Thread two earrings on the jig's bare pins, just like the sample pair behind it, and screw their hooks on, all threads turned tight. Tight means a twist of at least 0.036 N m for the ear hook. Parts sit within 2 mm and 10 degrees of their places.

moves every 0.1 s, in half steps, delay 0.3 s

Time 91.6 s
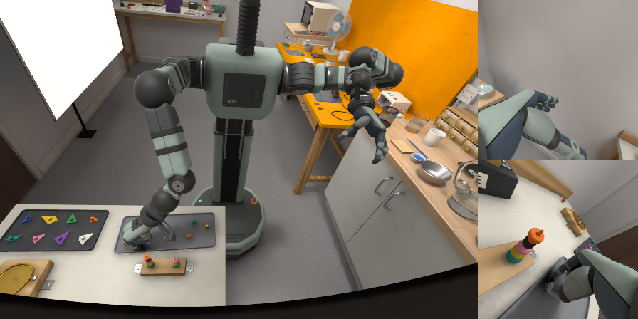C543 R444663329500600500405500470002t513528604i514549605m505537557r492534551e460560374 L586580357443552437423492563080t513510603i518411604m503411605r489410602e640565443

R531408486500492500500
R554412474500490500500
R574432466500486500500
R589462457500482500500
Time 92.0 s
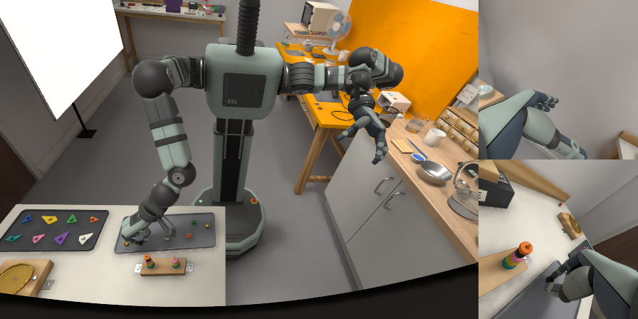C543 R445654328500600500405500469003t513528604i514549605m505537557r492535550e460553376 L586580357443552437423492563080t513510603i518411604m503411605r489410602e640565443

R591490455500482500500
R572502466500486500500
R547502479500490498500
R522500490i500496499
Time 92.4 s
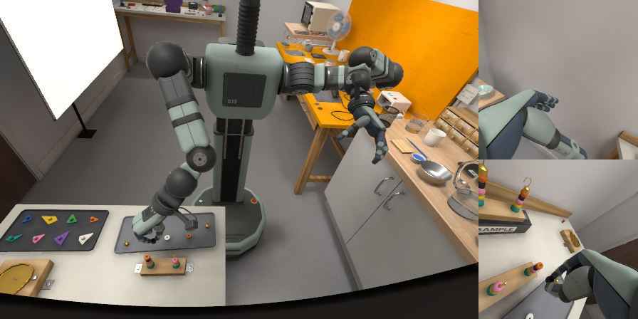C543 R461639320500600500409500460003t513528604i514549605m505537557r492535550e470547380 L586580357443552437423492563080t513510603i518411604m503411605r489410602e640565443

R504500501
hold
hold
hold
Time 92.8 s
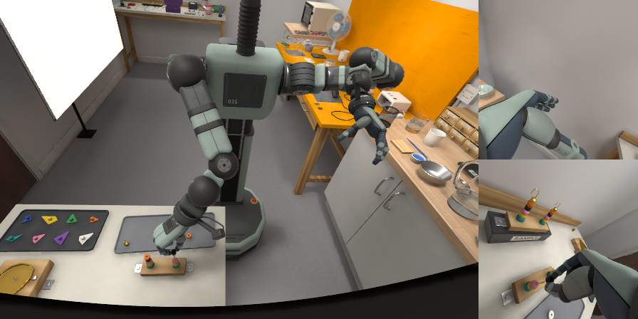C543 R473639315500600500412500453003t513528604i514549605m505537557r492535550e478551379 L586581357443552437423492563080t513510603i518411604m503411605r489410602e640565443

hold
hold
hold
hold
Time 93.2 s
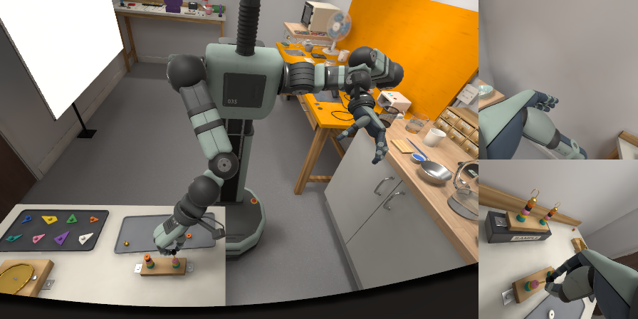C543 R473639315500600500412500453003t513528604i513549605m505537557r492535550e478551379 L586580357443552437423492563080t513510603i518411604m503411605r489410602e640565443

hold
hold
R496498501
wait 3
R497510504
R495520505
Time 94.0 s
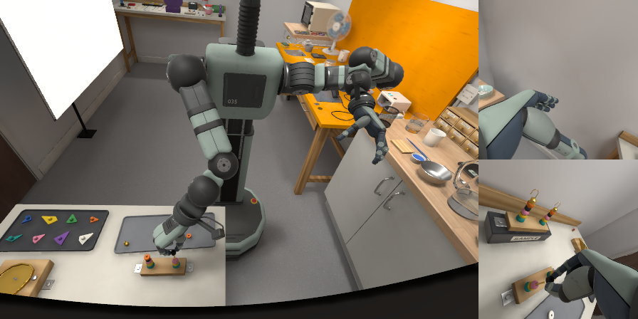C543 R473639315500600500412500453003t513528604i513549605m505537557r492535550e478551379 L586580357443552437423492563080t513510603i518411604m503411605r489410602e640565443

R495520503
R496518501
R498520502
R498524502
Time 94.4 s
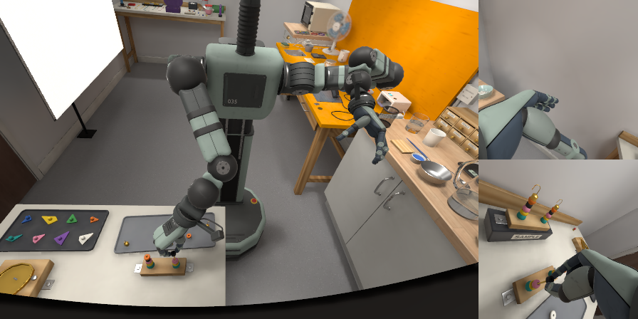C543 R472642315500600500412500453003t513528604i513549605m505537557r492535550e478553379 L586580357443552437423492563080t513510603i518411604m503411605r489410602e640565443

R498526502
R498524502
hold
R497504504
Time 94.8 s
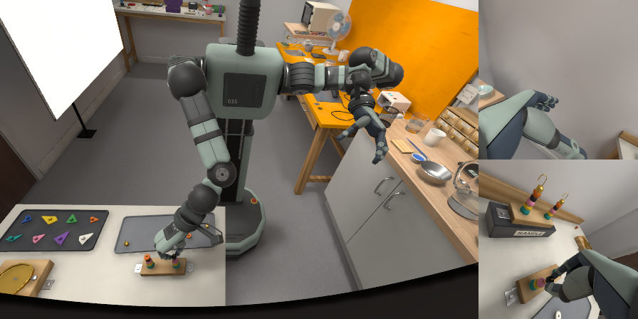C543 R472647315500600500412500453003t513528604i513549605m505537556r492535550e478556377 L586580357443552437423492563080t513510603i518411604m503411605r489410602e640565443

hold
hold
hold
hold
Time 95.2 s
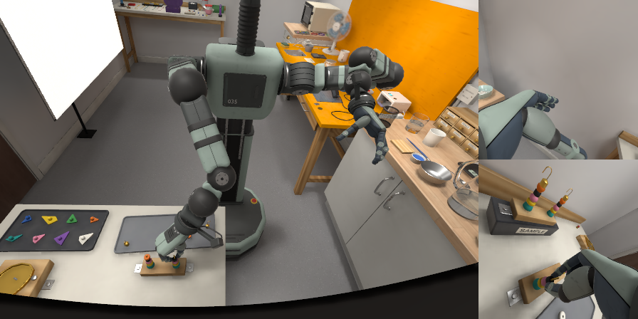C543 R472649315500600500412500453003t513528604i513549605m505537556r492535550e478558377 L586580357443552437423492563080t513510603i518411604m503411605r489410602e640565443

hold
Ri500497499
Rt500502499i500498499
Rt500499500i500501500
hold
Rt500499500i500501500
Rt500499500i500501500
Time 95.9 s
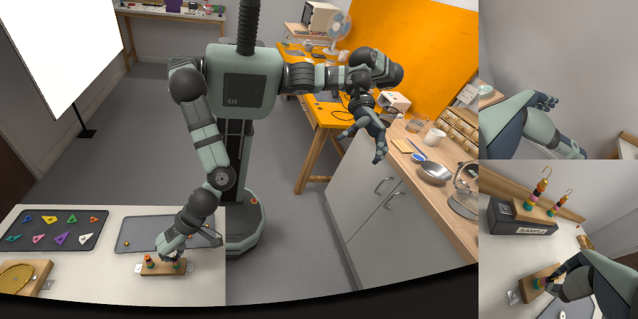C543 R472649315500600500412500453003t513527604i513549605m505537556r492535550e478558377 L586580357443552437423492563080t513510603i518411604m503411605r489410602e640565443

Rt500498500i499502500
Rt500496500i499505500m500500501r500500501
Ri499506500m500499503r500499503
Rm500500504r500499504
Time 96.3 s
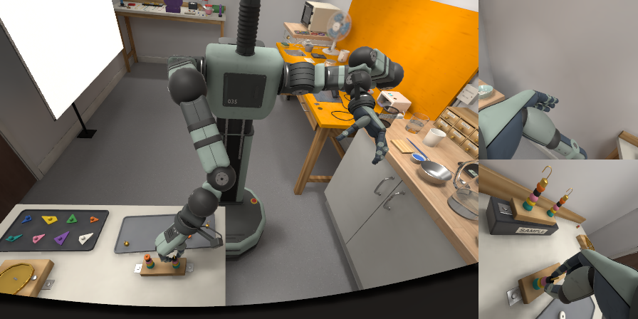C543 R472650315500600500412500453005t512526604i513550605m505537556r492535550e478558377 L586580357443552437423492563080t513510603i518411604m503411605r489410602e640565443

Rm500500504r500499504
Ri500501500m500500502
R498498502m500500502r500500502
R498486502
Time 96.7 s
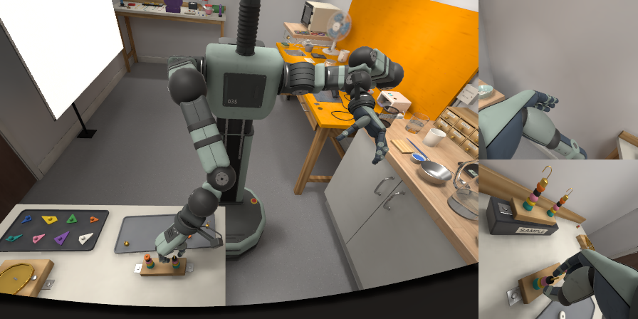C543 R472650315500600500412500453011t512522604i512556605m505536560r492534553e478558377 L586580357443552437423492563080t513510603i518411604m503411605r489410602e640565443

R497466504
R499462516496498499500
R501474535489492496500t500501500
R504502560482486490500
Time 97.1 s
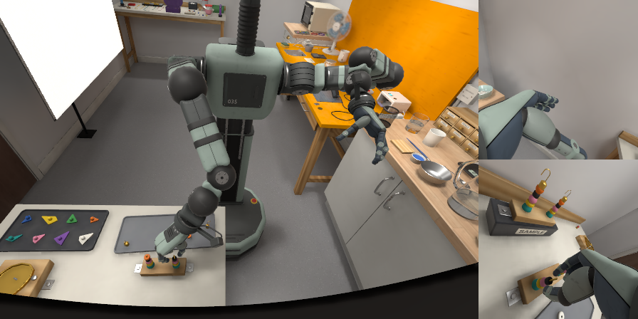C543 R472648315500600500412500453012t512522604i513556605m505536562r492534555e478558377 L586580357443552437423492563080t513510603i518411604m503411605r489410602e640565443

R505532583477482485500e448470506
R508548591475480483500
R509550588475480481500
R507542573481484484500
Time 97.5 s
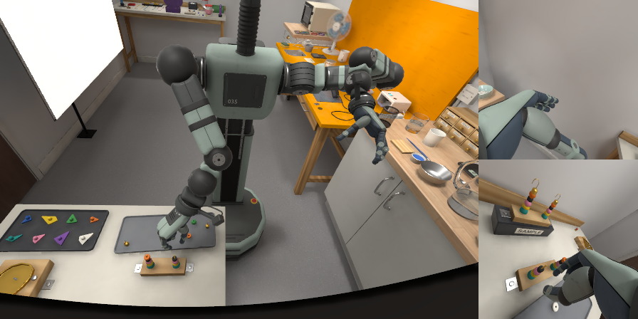C543 R473645324506599490416499446011t512523604i513556605m505536562r492534555e473547380 L586580357443552437423492563080t513510603i518411604m503411605r489410602e640565443

R503530554488488489500
R502516531493494494500
R500506512496498497500
hold
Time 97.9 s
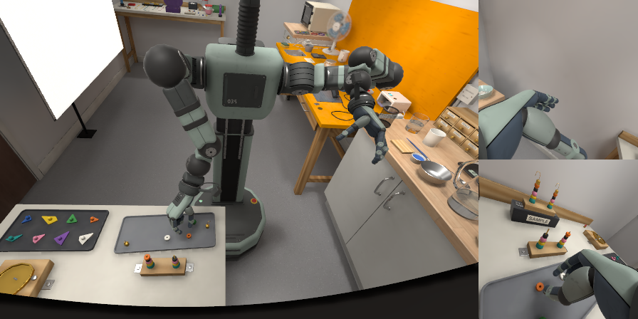C543 R476655340520595476424500435011t512523604i513556605m505536562r492534555e466548379 L586580357443552437423492563080t513510603i518411604m503411605r489410602e640565443

hold
R498498502
hold
hold
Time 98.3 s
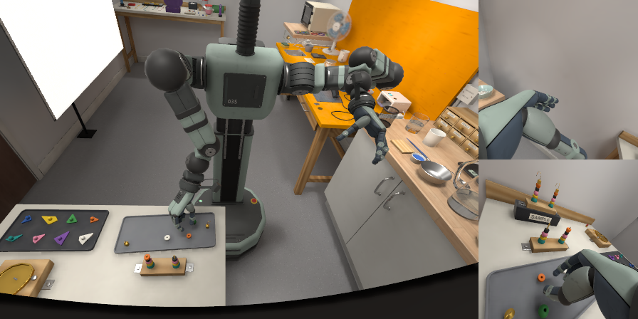C543 R476656343522594474425500434011t512523604i513556605m505536562r492534555e467549378 L586580357443552437423492563080t513510603i518411604m503411605r489410602e640565443

hold
R503504486
R507512475
R506522481
R504528493
R500524498
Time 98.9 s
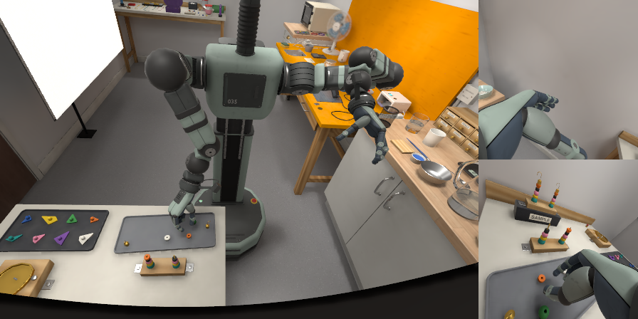C543 R476656341522594474425500434011t512523604i513556605m505536562r492534555e467550378 L586580357443552437423492563080t513510603i518411604m503411605r489410602e640565443

R498516502
hold
hold
hold
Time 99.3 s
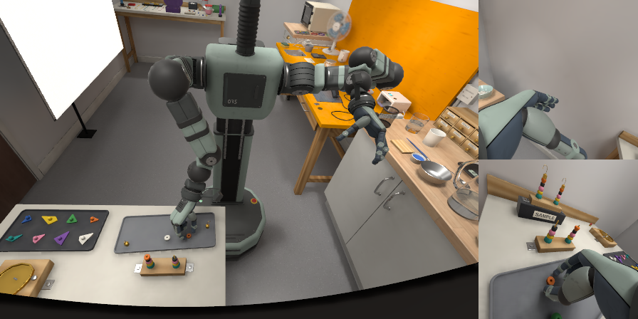C543 R478662338522594474425500434011t512523604i513556605m505536562r492534555e468555376 L586581357443552437423492563080t513510603i518411604m503411605r489410602e640565443

Rt500503500i500496500
Rt500504500i500495500
Rt500504500i500495500
Rt500504500i501494500
Rt500504500i501494500
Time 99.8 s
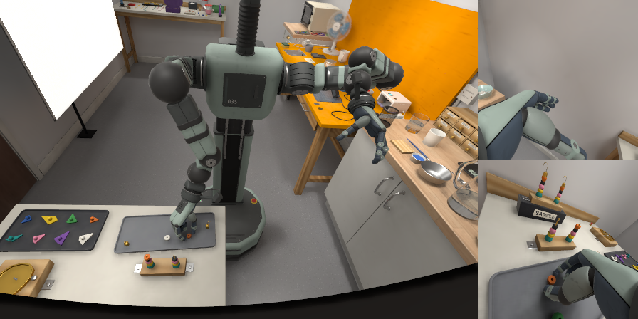C543 R477663338522594474425500434010t512523604i513556605m505536562r492534555e468556376 L586580357443552437423492563080t513510603i518411604m503411605r489410602e640565443

Rt500502499i500497499
Rt501506498i501494497m500500499r500500499
Rt501510497i501491496m500500497r500500497
Rt501510497
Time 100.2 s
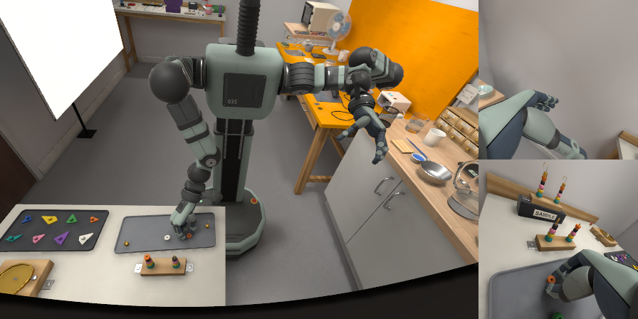C543 R477663338522594474425500434005t512526605i513551606m505536562r492534555e468556376 L586580357443552437423492563080t513510603i518411604m503411605r489410602e640565443

Rt501511497i501491497m500500497
Rm500500497r500500498
Rr500500498
Ri502490497m500500497r500500498
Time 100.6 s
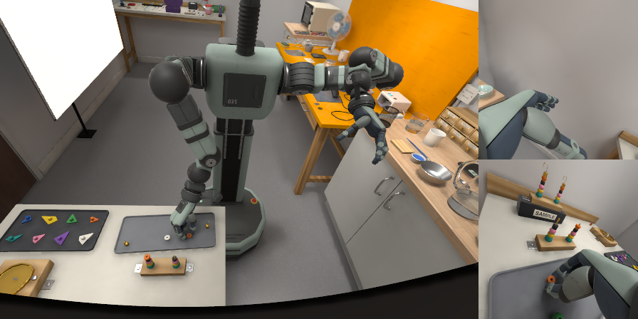C543 R477663338522594474425500434003t513527604i513550605m505537560r492534553e468556376 L586580357443552437423492563080t513510603i518411604m503411605r489410602e640565443

R498490500r500500498
R498470498m500500497r500500498
R493448482r500500498
R487436454
R482432431m500501498r500501499
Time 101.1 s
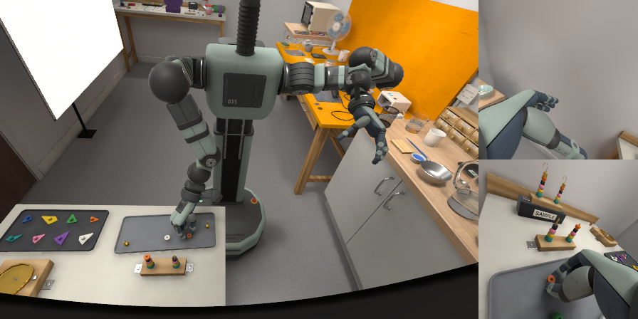C543 R477662338522594474425500434003t513528604i514550605m505537556r492534550e468555376 L586580357443552437423492563080t513510603i518411604m503411605r489410602e640565443

R478430420
R480438430
R485454452r500501499
R491472474
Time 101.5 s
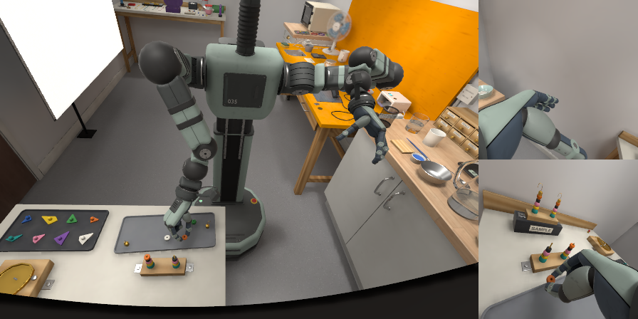C543 R475649329522594474425500434003t513528604i514550605m505537554r492534548e463545380 L586580357443552437423492563080t513510603i518411604m503411605r489410602e640565443

R496488491
hold
hold
hold
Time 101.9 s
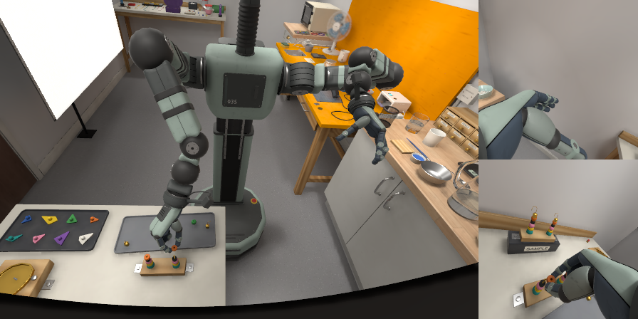C543 R472639317522594475425500434004t513528604i514550605m505538553r492535547e459541382 L586580357443552437423492563080t513510603i518411604m503411605r489410602e640565443

hold
Rt502511496r500501500
R500500502
hold
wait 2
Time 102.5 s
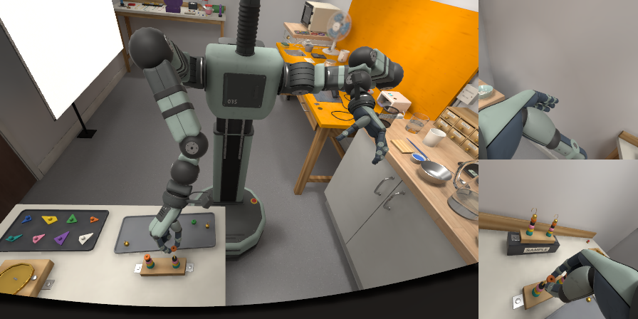C543 R472639317522594474425500434004t513528604i514550605m505538553r492536547e459541382 L586580357443552437423492563080t513510603i518411604m503411605r489410602e640565443

hold
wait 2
R496508497
R496518491
R495520493
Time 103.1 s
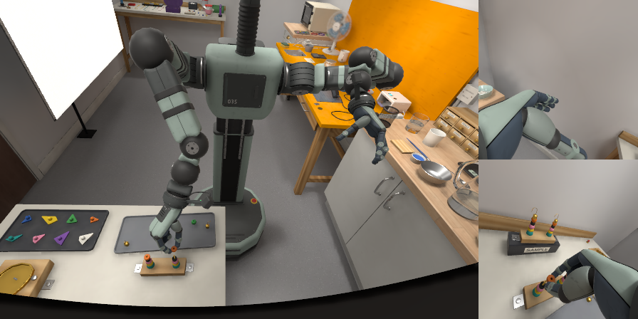C543 R472639317522594474425500434003t513528604i514550605m505538553r492537547e459541382 L586580357443552437423492563080t513510603i518411604m503411605r489410602e640565443

R496516497
R498514502
R499514504
R498516502
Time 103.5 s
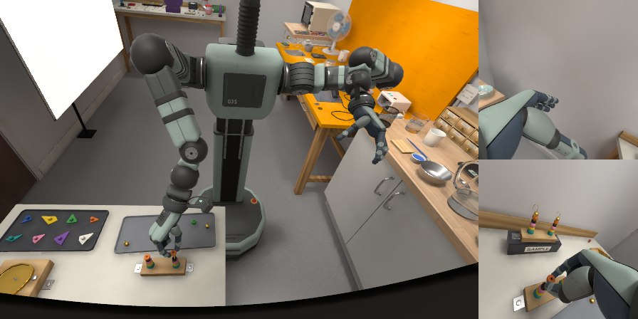C543 R472642315522594474425500434003t513528604i514550605m505538553r492537547e460544381 L586580357443552437423492563080t513510603i518411604m503411605r489410602e640565443

R498516502
R497510504
R498502502
hold
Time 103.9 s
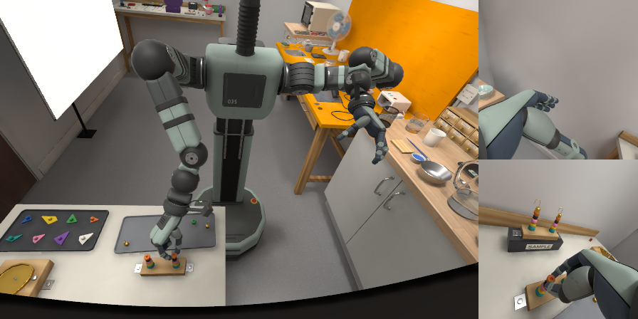C543 R472646315522594474425500434003t513528604i514550605m505538553r492537547e460546379 L586580357443552437423492563080t513510603i518411604m503411605r489410602e640565443

hold
Rt501507498i501492497
Rt500502499i500497499
Rt500499500i500501500
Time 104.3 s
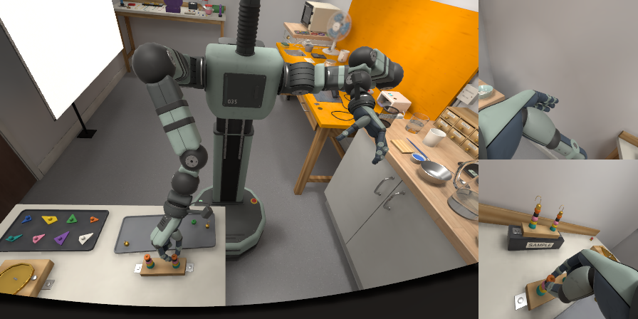C543 R472647315522594474425499434003t513528604i514550605m505538553r492537547e460547379 L586580357443552437423492563080t513510603i518411604m503411605r489410602e640565443

hold
Ri500501500
Rt500499500i500501500
Rt500497500i500503500
